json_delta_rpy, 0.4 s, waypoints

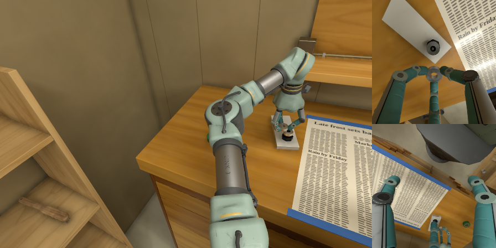R 313 19 282, 0 0 -100, 0 100 0, 142, tips 0 -82 147, 71 41 147, -71 41 147. L 619 253 113, 3 0 -100, 0 -100 0, 28, tips 0 22 146, 19 -11 146, -19 -11 146. Camera -45 220 631, 65 44 -62, 48 -87 -12

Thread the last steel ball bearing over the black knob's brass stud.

{"right": {"position": {"x": 0.1, "y": -0.5, "z": 0.0}}, "left": {"position": {"x": 42.8, "y": -20.7, "z": -13.5}, "rotation": {"roll": 0.1, "pitch": -0.7, "yaw": 0.0}, "grip": 0.09, "thumb": {"thumb_x": 0.0, "thumb_y": -13.9, "thumb_z": -6.5}, "index": {"index_x": -17.9, "index_y": 10.9, "index_z": -9.5}, "middle": {"middle_x": 17.6, "middle_y": 9.6, "middle_z": -9.6}}}
